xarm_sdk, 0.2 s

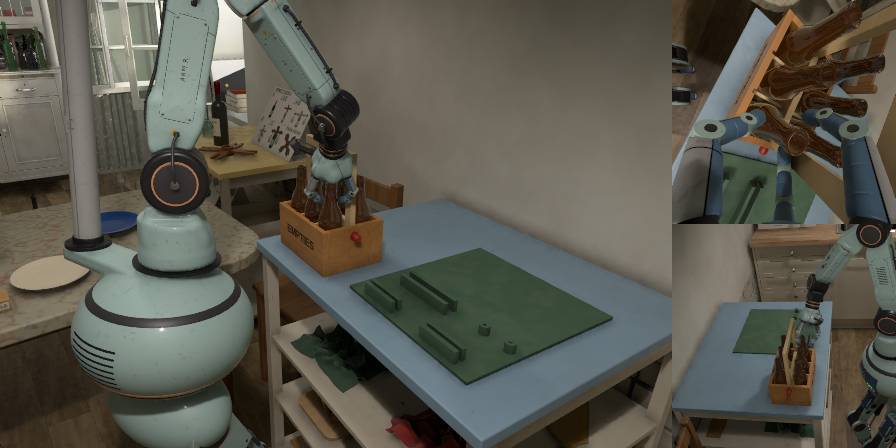R 318 -123 192, 44 32 -84, 85 -44 28, 48, tips 0 -32 147, 28 16 147, -28 17 147. Base. Camera -635 -735 596, 78 49 -39, 53 -85 1
arm.set_servo_cartesian([318.2, -122.9, 192.3, 161.5, -28.0, 71.5])
arm.set_gripper_position(290)
arm.move_thumb(0.0, -32.2, 146.7)
arm.move_index(27.8, 16.0, 147.2)
arm.move_middle(-27.8, 16.6, 147.0)
base.move(0.0, 0.0, 0.0)

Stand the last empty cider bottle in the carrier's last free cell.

arm.set_servo_cartesian([316.8, -121.7, 206.8, 161.5, -28.0, 75.7])
arm.move_thumb(0.0, -32.0, 146.7)
arm.move_index(28.0, 16.2, 147.2)
arm.move_middle(-28.5, 16.8, 147.0)
